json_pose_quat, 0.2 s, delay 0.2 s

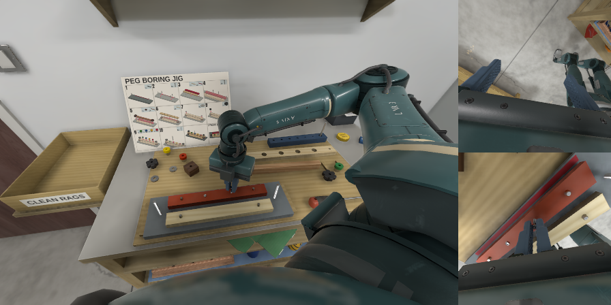R 353 -243 77, 0 1 -100, -84 -55 0, 8. L 271 514 289, 0 0 -100, 0 -100 0, 110. Base. Head -36 42. Camera 97 -49 502, 60 -44 -67, -59 -81 0
{"right": {"position": [0.353, -0.243, 0.077], "rotation": [0.003, -0.879, 0.476, 0.003], "gripper": 0.008}, "left": {"position": [0.271, 0.514, 0.289], "rotation": [0.000, -1.000, 0.000, 0.000], "gripper": 0.110}, "base": [0.000, 0.000, 0.000], "head": [-0.626, 0.731]}

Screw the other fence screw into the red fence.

{"right": {"position": [0.353, -0.242, 0.067], "rotation": [0.003, -0.879, 0.476, 0.002], "gripper": 0.000}}
